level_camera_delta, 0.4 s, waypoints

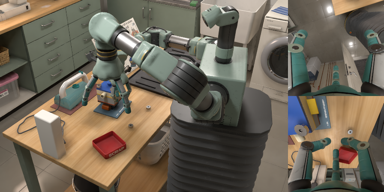R -125 904 1294, 0 100 0, 48 0 -88, 31, tips 0 -23 146, 20 12 146, -21 12 147. L -108 584 828, 0 100 0, 28 0 96, 142, tips 0 82 147, 71 -41 147, -71 -41 147. Base. Camera 1060, 0 57 82, 100 0 0

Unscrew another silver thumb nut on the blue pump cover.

R439460558500613500500t500500500i500500500m501501499 L500500500 B500500500
